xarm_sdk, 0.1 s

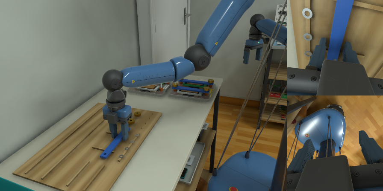R 243 -262 81, 0 0 -100, -26 -97 0, 94. L 315 693 29, 0 0 -100, 93 37 0, 37. Base. Camera -324 1152 567, 66 -61 -44, -70 -71 -6
right.set_servo_cartesian([243.1, -261.6, 81.0, -180.0, 0.1, -14.9])
right.set_gripper_position(850)
left.set_servo_cartesian([314.6, 693.3, 29.0, 179.9, -0.2, 111.9])
left.set_gripper_position(333)
base.move(0.0, 0.0, 0.0)

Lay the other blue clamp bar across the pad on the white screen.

left.set_servo_cartesian([314.7, 693.4, 28.6, 179.9, -0.2, 111.9])
left.set_gripper_position(125)
base.move(0.0, 0.1, 0.0)
